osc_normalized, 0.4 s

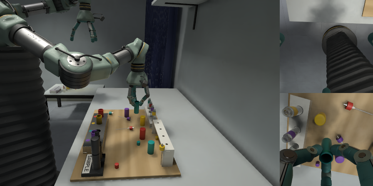R 510 -440 101, 1 -1 -100, -68 74 -1, 16, tips 0 -16 146, 13 8 146, -15 8 146. L 452 -25 360, 0 0 -100, 0 -100 0, 142, tips 0 82 147, 71 -41 147, -71 -41 147. Base. Camera 76 -1011 400, 58 74 -33, 79 -61 4

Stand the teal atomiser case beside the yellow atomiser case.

[-0.542, -0.075, 0.041, 0.001, 0.005, 0.148, 0.98, 0.000, 0.000, 0.000, 0.000, 0.000, 0.000, 0.000, 0.000, 0.000, -0.002, -0.001, 0.001, 0.000, 0.000, 0.000, -1.00, 0.000, 0.000, 0.000, 0.000, 0.000, 0.000, 0.000, 0.000, 0.000, 0.000, 0.000, 0.000]
